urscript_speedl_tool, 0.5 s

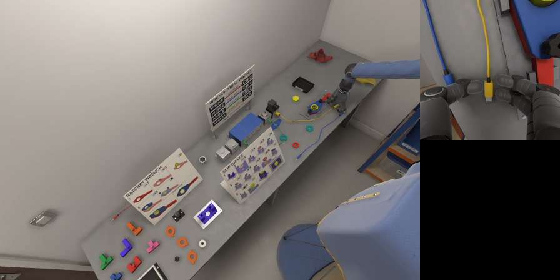R 723 1443 1086, 1 100 2, -39 -1 92, 22, tips 0 -23 158, 15 21 159, -15 22 160. Base. Camera 2245, -12 85 52, 99 14 0

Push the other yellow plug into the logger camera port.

speedl(in_tool([0.004, 0.001, -0.004, 0.00, 0.00, 0.00]), a=5)
rq_move(241)
set_thumb([0.000, 0.011, -0.002])
set_index([0.000, -0.018, -0.001])
set_middle([0.000, -0.017, 0.000])
set_base([0.000, 0.000, 0.000])
